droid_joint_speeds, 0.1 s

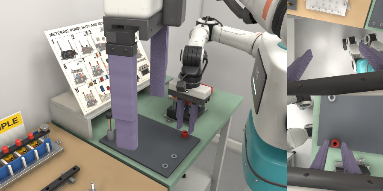R joints 94 38 -93 130 -89 87 20, 318 -116 46, 0 0 -100, 95 -32 0, 33. L joints 162 54 -121 97 -47 115 -139, 330 320 366, 0 0 -100, 0 -100 0, 128. Torso joints 329. Base. Camera 240 609 549, 27 -84 -47, -95 -31 0

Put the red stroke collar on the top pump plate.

[-0.08, 0.01, -0.08, 0.01, -0.14, -0.06, 0.01, 0.74, 0.00, 0.00, 0.00, 0.00, 0.00, 0.00, 0.00, 0.00, 0.000, 0.000, 0.000, 0.00]
